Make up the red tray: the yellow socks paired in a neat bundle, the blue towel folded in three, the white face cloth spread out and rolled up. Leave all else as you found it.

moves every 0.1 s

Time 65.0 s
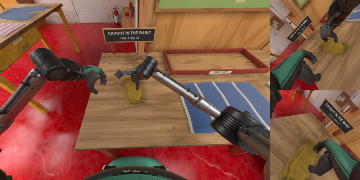C551 R500608346500600500481500598050t515514624i524579625m506579625r490540566l478539559e575580278 L460586325500600500468500405040t515481624i523426625m506426625r490460566l479461559e392577255 E500546

R493525511500512500500
R497523506
R499520502500503500500
R500512500
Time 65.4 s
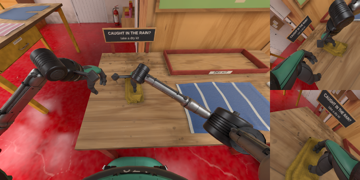C551 R498617350500600500492500600050t515514624i524579625m506579625r490540566l478539559e571581278 L460586325500600500468500405040t515481624i523426625m506426625r490460566l479461559e393577254 E500546

hold
Rt500503500i500497500m500498500
Rt500505500i500495500m500495500
hold
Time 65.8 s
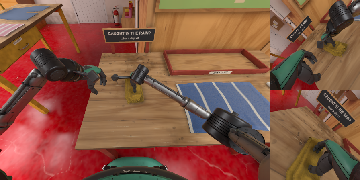C551 R498618350500600500493500600048t514514624i524577625m506577625r490540566l478539559e571582278 L460586325500600500468500405040t515481624i523426625m506426625r490460566l479461559e393577255 E500546

Ri500495500m500496500
Rt501505500i500495500m500496500
Rm500496500
Rt501500500i500495500m500496500
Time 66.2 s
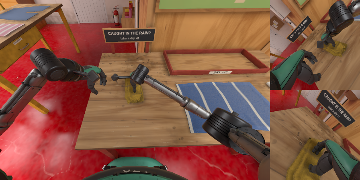C551 R498618350500600500493500600042t514516624i524572625m506572625r490540566l478539559e571582278 L460586325500600500468500405040t515481624i523426625m506426625r490460566l479461559e393577255 E500546

Ri500495500m500496500
Ri500495500m500496500
Ri500495500m500496500
Ri500495500m500496501
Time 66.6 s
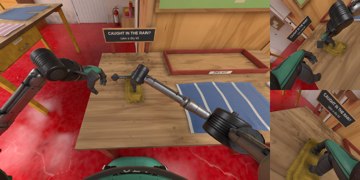C551 R498618350500600500493500600038t514515624i524568626m506568625r490540566l478539559e571582278 L460586325500600500468500405040t515481624i523426625m506426625r490460566l479461559e393577255 E500546

Ri500494500m500496501
Ri500494499m500496500
Ri499494500m500495500
Ri499494500m500495500
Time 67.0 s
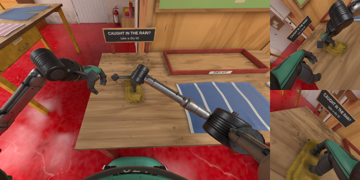C551 R498618350500600500493500600033t514515624i524563625m506563625r490540566l478539559e571582278 L460586325500600500468500405040t515481624i523426625m506426625r490460566l479461559e393577255 E500546

Ri500495500m500495500
Ri500493499m500495500
Ri500493499m500495500
Rm500495500
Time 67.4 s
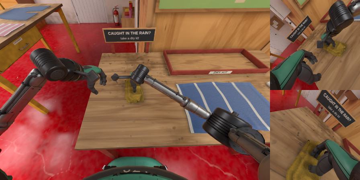C551 R498618350500600500493500600027t515514624i524556626m506557625r490540566l478539559e571582278 L460586325500600500468500405040t515481624i523426625m506426625r490460566l479461559e393577255 E500546

Ri500494500m500495500
Ri500495500m500495500
Ri499494499m500495500
Ri499494499m500495500
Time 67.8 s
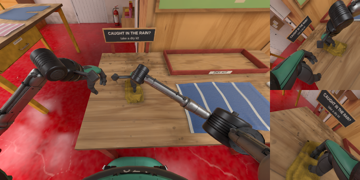C551 R498618350500600500493500600022t515514624i524551626m506552626r490540566l478539559e571582278 L460586325500600500468500405040t515481624i523426625m506426625r490460566l479461559e393577255 E500546

Rm500494500
Rt502522497i497492497m499493496r500500499l500500499
Rt503538490i495486493m498486491r500500497l501500497
Rt505549482i493481490m497482487
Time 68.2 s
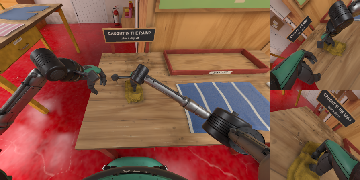C551 R498618350500600500493500600010t514521624i522545624m506546624r490540565l479539558e571582278 L460586325500600500468500405040t515481624i523426625m506426625r490460566l479461559e393577255 E500546

Ri493482489r500500497l501501497
Rt506545481i493483490m497482488r500500497l501501497
Rt507546481i493483490
Rm497481488r500500497l500500498
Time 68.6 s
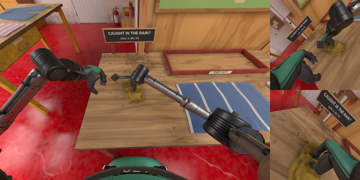C551 R498618350500600500493500600008t514523624i524545624m506546624r490540561l479540555e571582278 L460586325500600500468500405040t515481624i523426625m506426625r490460566l479461559e393577255 E500546

Rt506546480l500500498
Rt506546480r500501497l500500498
Rl500501498
R501502500
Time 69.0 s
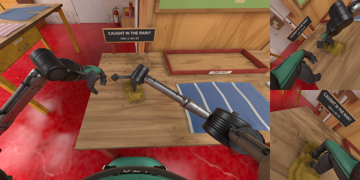C551 R498618350500600500493500600007t514524624i523546624m506546625r490541558l479540552e571582278 L460586325500600500468500405040t515481624i523426625m506426625r490460566l479461559e393577255 E500546

R501486500r500501499l500501499
R502468500l500501499
R506457500t506546479m497480486r499501499
R513456500r499501499
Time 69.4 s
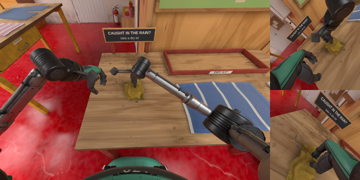C552 R499607349500600500493500600007t514525624i524546624m506547625r490541557l478541551e571579280 L460586325500600500468500405040t515481624i523426625m506426625r490460566l479461559e393577254 E500546

R522460500500501500500r500501499e516487506
R530464501500502500500r500501499
R534467501500502500500
R535467500500502500500
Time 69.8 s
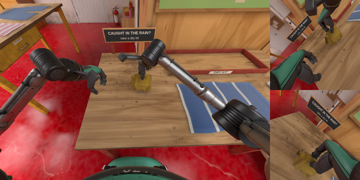C551 R510592350500600500495500600007t514525624i524546624m506547625r490542556l478541551e579574281 L460586325500600500468500405040t515481624i523426625m506426625r490460566l479461559e393577254 E500546

R536467500500502500500r500501500
R534469501500502500500
R521480501
R508492500
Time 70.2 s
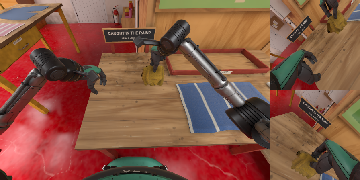C551 R523580350500600500498500600007t514525624i524547624m506547625r490543556l478541551e586570281 L460586325500600500468500405040t515481624i523426625m506426625r490460566l479461559e392577254 E500546

hold
hold
hold
R500500500
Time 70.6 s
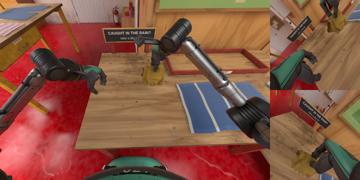C551 R523580350500600500498500600007t514525624i524547624m506547625r490543556l478541551e586570281 L460586325500600500468500405040t515481624i523426625m506426625r490460566l479461559e393577254 E500546

hold
hold
hold
hold
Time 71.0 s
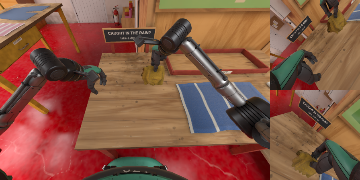C551 R523580350500600500498500600007t514525624i524547624m506547625r490543556l478541551e586570281 L460586325500600500468500405040t515481624i523426625m506426625r490460566l479461559e393577254 E500546

B500497500
B500490501
B500481502
B500472502
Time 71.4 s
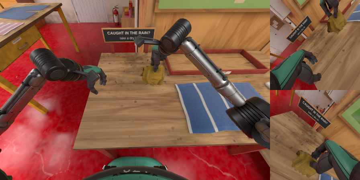C551 R523580350500600500498500600007t514525624i524547624m506547625r490543556l478541551e587570281 L460586325501600500468500405040t515481624i523426625m506426625r490460566l479461559e394577254 E500546

L504499500500500501500 B501464502
B501457503
B501451504
B501445504
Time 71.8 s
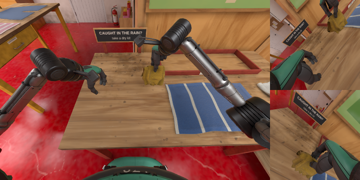C552 R523580350500600500498500600007t514525624i524547624m506547625r490543556l478541551e586570281 L460586325500600500468500405040t515481624i523426625m506426625r490460566l479461559e393577254 E500546

B501441504
B501438504
B501436504
B501435504
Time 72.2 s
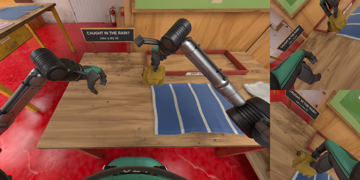C551 R523580350500600500498500600007t514525624i524547624m506547625r490543556l478541551e586570281 L460586325500600500468500405040t515481624i523426625m506426625r490460566l479461559e393577255 E500546

B501435505
B501437505
B501440504
B501445504
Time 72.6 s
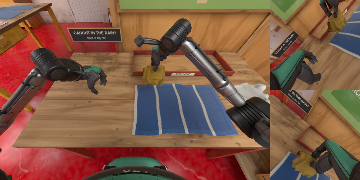C551 R523580350500600500498500600007t514525624i524547624m506547625r490543556l478541551e585570281 L460586325500600500468500405040t515481624i523426625m506426625r490460566l479461559e392577255 E500546

B501450504
B501456503
B501462502
B500470502
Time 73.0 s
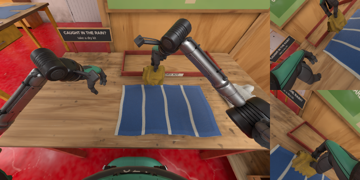C551 R523580350500600500498500600007t514525624i524547624m506547625r490543556l478541551e585570281 L459586325500600500468500405040t515481624i523426625m506426625r490460566l479461559e392577255 E500546

B500479502
B500488501
hold
hold
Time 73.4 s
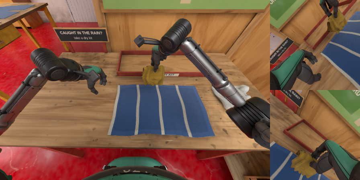C551 R523580350500600500498500600007t514525624i524547624m506547625r490543556l478541551e585570281 L459586325500600500468500405040t515481624i523426625m506426625r490460566l479461559e392577255 E500546

hold
L500500499
hold
hold
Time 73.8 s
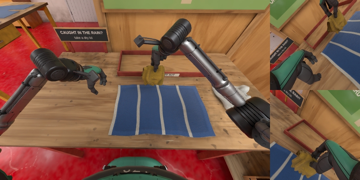C551 R523580350500600500498500600007t514525624i524547624m506547625r490543556l478541551e586570281 L460586325500600500468500405040t515481624i523426625m506426625r490460566l479461559e393577254 E500546

hold
hold
hold
hold
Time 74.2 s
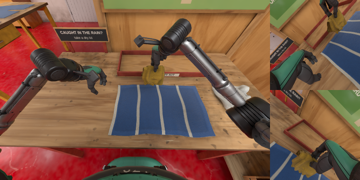C551 R523580350500600500498500600007t514525624i524547624m506547625r490543556l478541551e586570281 L460586325500600500468500405040t515481624i523426625m506426625r490460566l479461559e393577254 E500546

hold
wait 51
R519499512505502500500
R537498525510505499500
R548498532512506499500
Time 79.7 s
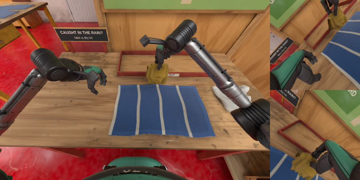C551 R530580355501600507501493600007t514525624i524547625m506547626r490543556l478541551e590570278 L460586325500600500468500405040t515481624i523426625m506426625r490460566l479461559e393577254 E500546

R548499532512506499500
R547499532512505499500
R545498532512505499500
R543499533512505499500
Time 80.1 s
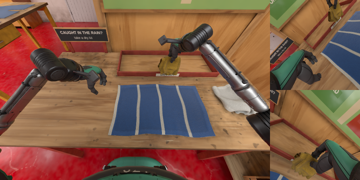C551 R550580369503597522508477597007t514525624i524547625m506548626r490543556l478541551e597569273 L460586325500600500468500405040t515481624i523426625m506426625r490460566l479461559e393577254 E500546

R542501534512505499500
R539504537512504499500e505497497
R535506540512503499500e500498502
R530507542511503499500e494499507
